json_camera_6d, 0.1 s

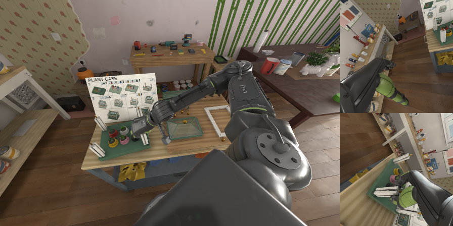R -136 104 571, -10 38 92, -96 22 -20, 19, tips 15 30 124, 23 65 125, 6 65 125, -10 42 56, -22 42 51. L -493 296 111, 0 67 74, 63 58 -53, 96, tips 15 12 123, 21 -106 124, 4 -106 125, -13 -107 122, -28 -104 102. Base. Head -39 48. Camera 626, 0 -67 -74
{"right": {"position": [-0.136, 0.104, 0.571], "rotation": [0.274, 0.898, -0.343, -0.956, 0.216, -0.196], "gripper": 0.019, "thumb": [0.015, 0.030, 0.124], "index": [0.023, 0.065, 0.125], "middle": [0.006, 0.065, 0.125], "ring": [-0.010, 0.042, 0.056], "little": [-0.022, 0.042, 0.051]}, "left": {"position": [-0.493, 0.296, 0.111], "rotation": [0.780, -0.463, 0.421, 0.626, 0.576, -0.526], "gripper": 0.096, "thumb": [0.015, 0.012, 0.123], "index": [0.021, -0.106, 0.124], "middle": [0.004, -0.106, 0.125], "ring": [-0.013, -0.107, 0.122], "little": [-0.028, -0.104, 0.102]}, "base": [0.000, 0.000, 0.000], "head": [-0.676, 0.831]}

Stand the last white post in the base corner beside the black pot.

{"right": {"position": [-0.135, 0.107, 0.575], "rotation": [0.274, 0.899, -0.342, -0.956, 0.216, -0.197], "gripper": 0.005, "thumb": [0.016, 0.043, 0.120], "index": [0.023, 0.059, 0.123], "middle": [0.006, 0.058, 0.122], "ring": [-0.011, 0.042, 0.056], "little": [-0.021, 0.042, 0.051]}, "left": {"position": [-0.493, 0.296, 0.111], "rotation": [0.780, -0.462, 0.422, 0.626, 0.576, -0.526], "gripper": 0.096, "thumb": [0.015, 0.012, 0.123], "index": [0.021, -0.106, 0.124], "middle": [0.004, -0.106, 0.125], "ring": [-0.013, -0.107, 0.122], "little": [-0.028, -0.104, 0.102]}, "base": [0.000, 0.000, 0.000], "head": [-0.676, 0.831]}
